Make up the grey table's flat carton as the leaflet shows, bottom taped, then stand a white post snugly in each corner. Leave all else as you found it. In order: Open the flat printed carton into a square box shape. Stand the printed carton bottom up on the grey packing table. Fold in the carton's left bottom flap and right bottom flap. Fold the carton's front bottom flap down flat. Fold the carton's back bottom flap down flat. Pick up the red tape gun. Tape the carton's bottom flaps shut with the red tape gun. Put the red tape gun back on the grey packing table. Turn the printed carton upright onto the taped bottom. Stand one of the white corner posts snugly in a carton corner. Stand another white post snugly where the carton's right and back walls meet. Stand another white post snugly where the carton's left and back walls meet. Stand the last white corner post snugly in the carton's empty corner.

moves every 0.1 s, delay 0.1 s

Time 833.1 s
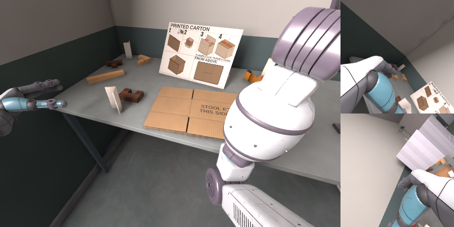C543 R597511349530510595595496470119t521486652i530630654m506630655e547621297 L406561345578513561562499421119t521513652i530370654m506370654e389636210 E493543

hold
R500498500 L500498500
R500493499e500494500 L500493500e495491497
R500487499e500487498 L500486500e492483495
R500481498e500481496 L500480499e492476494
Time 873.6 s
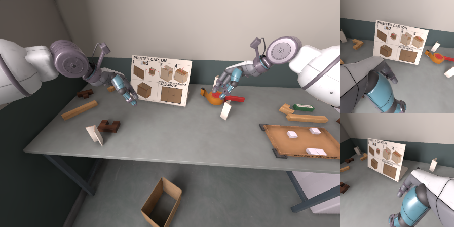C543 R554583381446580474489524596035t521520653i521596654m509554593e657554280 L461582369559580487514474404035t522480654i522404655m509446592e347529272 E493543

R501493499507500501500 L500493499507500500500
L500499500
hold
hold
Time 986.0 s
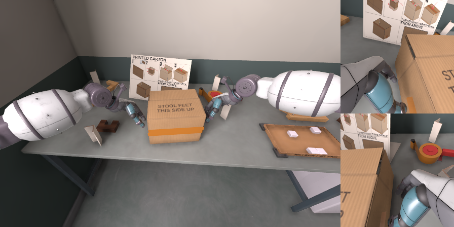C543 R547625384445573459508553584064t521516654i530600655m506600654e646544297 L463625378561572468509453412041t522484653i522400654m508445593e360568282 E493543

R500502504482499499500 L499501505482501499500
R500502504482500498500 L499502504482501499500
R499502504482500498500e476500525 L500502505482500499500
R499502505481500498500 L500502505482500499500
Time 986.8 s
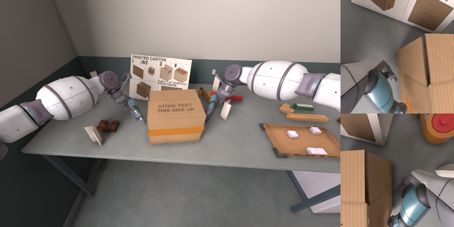C543 R547625386446545429509587548064t521516654i530600655m506600654e629546314 L462626380563546437506417445041t522484653i522400654m508445593e375568298 E493543

R500502503482499498500 L499502504482500499500
R499501502487499499500 L500502503487500500500
hold
R500499500499500500500
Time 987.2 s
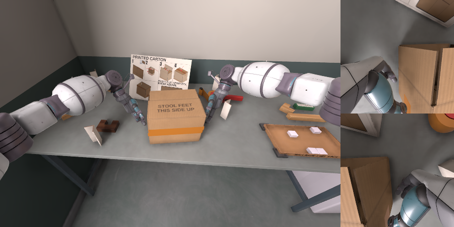C543 R547626386447528420511596526064t521516654i530600655m506600654e618550321 L462626381563528428505406467041t522484653i522400654m508445593e386569305 E493543

hold
hold
hold
hold
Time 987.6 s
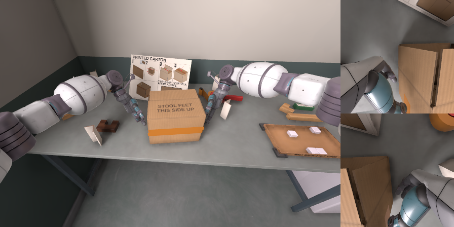C543 R547626386447527420511596525064t521516654i530600655m506600654e617551322 L462626381563528427505406468041t522484653i522400654m508445593e387569306 E493543

R500500500 L500501500
hold
L500500500
hold
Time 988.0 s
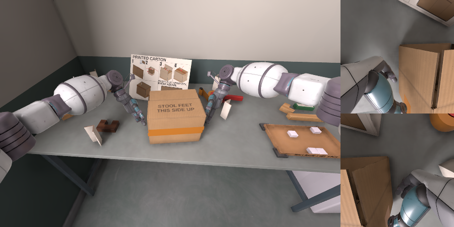C543 R547626386447527420511596525064t521516654i530600655m506600654e617551322 L462626381563528427505406468041t522484653i522400654m508445593e387569305 E493543

hold
R494501498500498501500 L506501495500500498500
R487500495500497502500 L513502491500499496500
R483500495 L517502493
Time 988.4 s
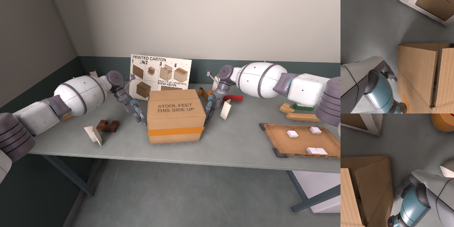C543 R545626386448527419509596526064t521516654i530600655m506600654e617551322 L464626380563527427503406467041t522484653i522400654m508445593e386570305 E493543

R485499498 L515499499
R489495499502500500500e500493501 L512494501502500500500
R492490498505500501500t506501500 L510489500504500500500
R492484497511501501500t508501500 L508483499511501499500e486490494
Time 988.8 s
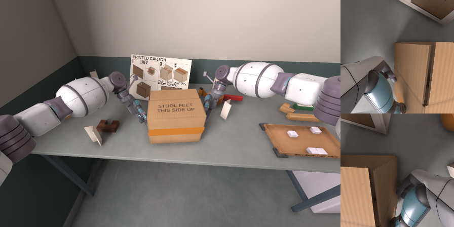C543 R541625385449528418509596527065t515515653i528601654m506600654e616551323 L468626379564528428504406466041t520483653i520398654m508445593e386571304 E493543

R493483494516501502500t510500500 L507481498516502499500e479489489
R493481493519501502500t511500500 L507480498520501499500t504503501i502505501e475490486
R494485492519502502500t512500501i503498500 L507483497520501499500i502506501
R493486494519502502500t513501501i504498500 L507485497520501499500t505503501i502507501
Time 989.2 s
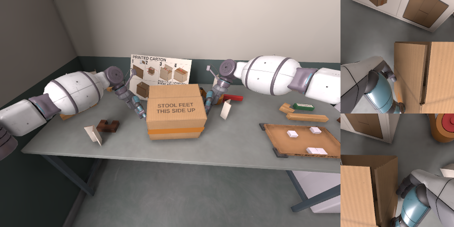C543 R541619384448545427508587548065t515516652i527601654m506600654e626544317 L468620379562545436505416446042t518483653i520396655m508445593e379566301 E493543

R493490494519502502500t514501501 L507487497520502499500t504499500i502504500
R493492494519502502500t515502501i504499501 L507490497520502498500t504494500i502508500m500500497
R493493493519502503500t516502501e524493476 L507491497520502498500t504489499i503513499m500501496
R493494493519501502500t516502501 L508493496520502498500t504488499i503517499
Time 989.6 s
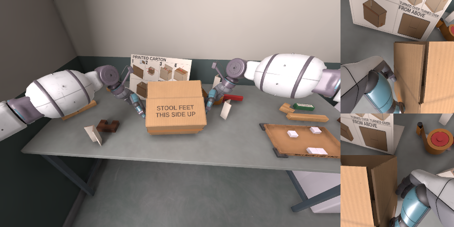C543 R541615383446562443508571570065t517515653i529600655m506600654e638541306 L467616379560562449505434425040t518481653i520395655m508445591e369564294 E493543

R492496492519501502500t516503501i503499500 L508494496520502498500i503516499m500500496
R492500492519502502500t516504500 L508498495519502498500t503497500i502514500m500500496e484503482
R492501493519502502500t517505500 L509499495519503498500t504502501i502511500m500500496e485504482
R492502493520502501500 L509500495520503497500t504505501i502508500m500500496e486506481
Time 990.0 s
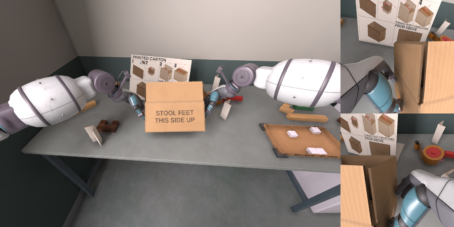C543 R541614381445574462507549587066t519513653i530599655m506600654e647539296 L467615380558575468506457410030t518473652i520399655m508446586e362564286 E493543

R492504493520502501500t517506500 L509502494520503497500t503507501i501506500m500500496
R491505493520503502500 L509504494520503498500t503507501i501505500m500499498
R492507494519503502500t517507500i502501500 L510506494519504498500t503507501i501504500m500500501
R492508494519502502500t518507500i501501500 L510509494519504497500i501504500m500500503
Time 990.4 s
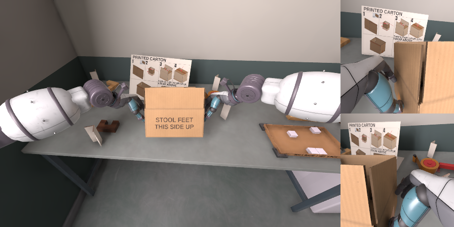C543 R541616380444582486509523597066t519513653i531599655m506600654e653541288 L466616380557582490505484401034t517476653i520398655m508445582e356566278 E493543

R492510494519502502500t518508500 L510511494520504497500t504506501m500500504
R491512494520502501500 L509513493520504498500m500500504
R491514494520503501500t518508500e504522490 L509514493520504498500i501506500m500500504
R491515494519503502500i500500501 L510516494519504498500
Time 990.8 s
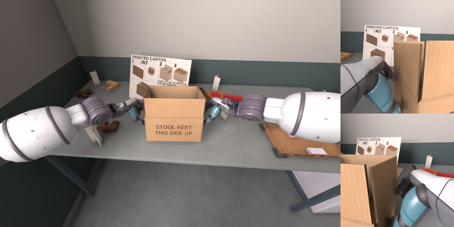C543 R541621379444583509510496599066t520514653i531600654m506600654e657547280 L466621380557582511503511401038t517479653i520395654m508446587e352574269 E493543

R492515495517502502500t519508499 L510517494517504498500m500500502
R492514497512502502500 L511516495512504498500t505502500i502508500
R491513498506502503500t519508499 L511516495507504498500i502509500m500500499e505516493
R491508500i500499499 L510510496t504499500i502511500m500500497e503506499
